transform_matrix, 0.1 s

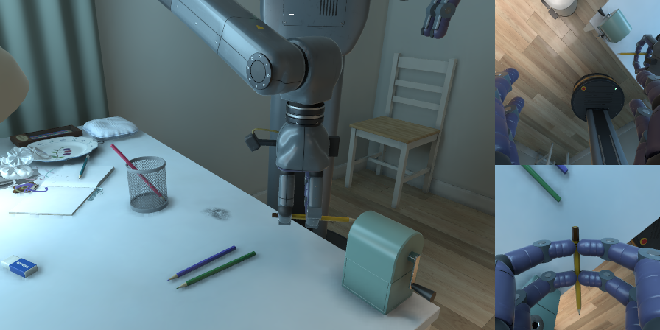R 628 -18 61, -1 0 -100, -100 -2 1, 1, tips 22 -11 155, 22 9 155, -22 10 156, -22 -10 156. L 620 240 383, 0 0 -100, 0 -100 0, 151, tips 22 88 176, 22 -88 176, -22 -88 176, -22 88 176. Camera 1217 -35 402, -92 -11 -38, -13 99 1
right matrix: 0.019 -1.000 -0.007 0.628 -1.000 -0.019 0.001 -0.018 -0.002 0.007 -1.000 0.061; gripper: 0.001; thumb: 0.022 -0.011 0.155; index: 0.022 0.009 0.155; middle: -0.022 0.010 0.156; ring: -0.022 -0.010 0.156
left matrix: 1.000 0.002 -0.001 0.620 0.002 -1.000 0.000 0.240 -0.001 0.000 -1.000 0.383; gripper: 0.151; thumb: 0.022 0.088 0.176; index: 0.022 -0.088 0.176; middle: -0.022 -0.088 0.176; ring: -0.022 0.088 0.176

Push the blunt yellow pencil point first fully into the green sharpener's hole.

right matrix: -0.129 -0.992 -0.007 0.623 -0.992 0.129 0.002 -0.017 -0.001 0.007 -1.000 0.065; gripper: 0.000; thumb: 0.022 -0.008 0.153; index: 0.022 0.003 0.151; middle: -0.022 0.003 0.152; ring: -0.022 -0.002 0.152
left matrix: 1.000 0.001 -0.001 0.620 0.001 -1.000 0.000 0.240 -0.001 0.000 -1.000 0.383
